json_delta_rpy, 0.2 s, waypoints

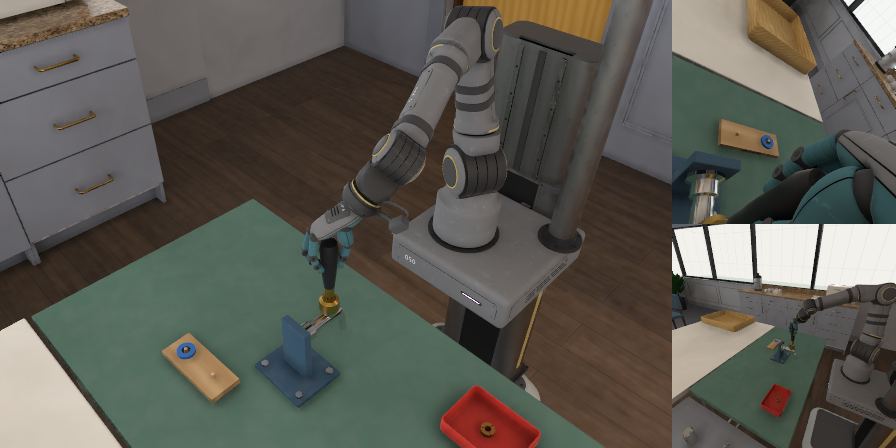R 444 -9 214, 0 1 -100, 79 -62 -1, 19, tips 14 24 105, 21 54 105, 6 55 105. Base. Camera 943 516 899, -54 -55 -64, -72 70 0

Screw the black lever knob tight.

{"arm": {"position": {"x": -0.7, "y": -1.4, "z": 1.8}, "rotation": {"roll": -0.3, "pitch": -0.4, "yaw": -11.5}, "grip": 0.04, "thumb": {"thumb_x": 1.5, "thumb_y": 32.2, "thumb_z": -15.0}, "index": {"index_x": -4.1, "index_y": -16.9, "index_z": -6.4}, "middle": {"middle_x": -1.7, "middle_y": -16.7, "middle_z": -8.0}}, "base": {"forward": 0.1, "left": -0.2, "turn_left": 0.0}}
